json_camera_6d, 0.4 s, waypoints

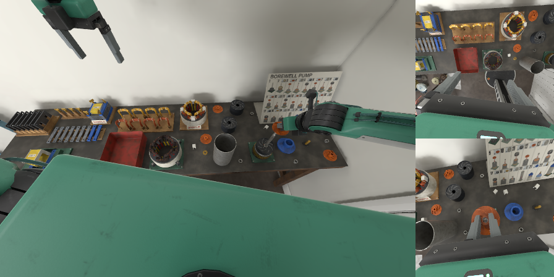R 321 -56 591, -4 -1 100, 100 -8 4, 19. L -307 -235 392, 0 50 86, 98 15 -9, 110. Base. Camera 746, 0 -50 -86
{"right": {"position": [0.321, -0.056, 0.591], "rotation": [-0.075, -0.997, -0.011, 0.996, -0.076, 0.039], "gripper": 0.019}, "left": {"position": [-0.307, -0.235, 0.392], "rotation": [0.176, -0.850, 0.496, 0.984, 0.151, -0.090], "gripper": 0.110}, "base": [0.000, 0.000, 0.000]}

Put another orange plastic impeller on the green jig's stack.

{"right": {"position": [0.311, -0.044, 0.602], "rotation": [-0.085, -0.996, -0.008, 0.995, -0.086, 0.051], "gripper": 0.009}, "left": {"position": [-0.306, -0.235, 0.392], "rotation": [0.176, -0.851, 0.495, 0.984, 0.151, -0.090], "gripper": 0.110}, "base": [0.000, 0.000, 0.000]}
